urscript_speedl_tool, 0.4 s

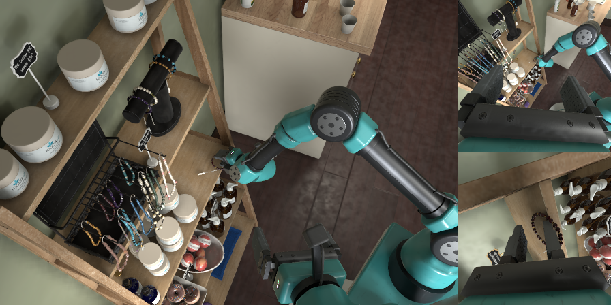R -41 1286 693, -66 56 50, 45 83 -33, 30. L 88 645 200, -23 44 87, 96 22 14, 94. Camera 1314, -1 87 49, 100 1 0

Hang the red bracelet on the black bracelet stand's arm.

speedl(in_tool([-0.002, 0.005, -0.054, 0.50, 0.12, -0.09]), a=5) # right
rq_move(174) # right
speedl(in_tool([0.000, 0.000, 0.000, 0.00, 0.00, 0.00]), a=5) # left
rq_move(0) # left
